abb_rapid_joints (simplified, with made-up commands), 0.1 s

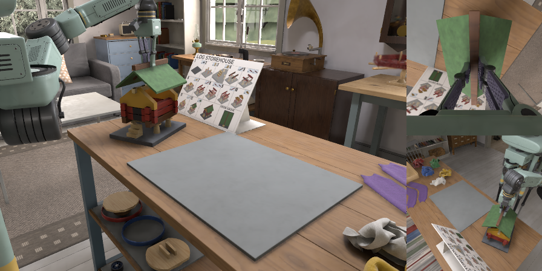R joints -72 111 72 73 73 113 149, 687 297 1081, 0 0 -100, -39 92 0, 15. Torso joints 617. Base. Camera 112 -749 1253, 58 73 -37, 78 -62 0
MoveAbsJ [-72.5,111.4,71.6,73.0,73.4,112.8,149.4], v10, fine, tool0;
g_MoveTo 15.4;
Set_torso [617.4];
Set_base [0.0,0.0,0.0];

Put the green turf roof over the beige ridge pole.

MoveAbsJ [-73.6,110.2,72.3,72.9,74.5,112.1,150.4], v150, fine, tool0;
g_MoveTo 7.2;
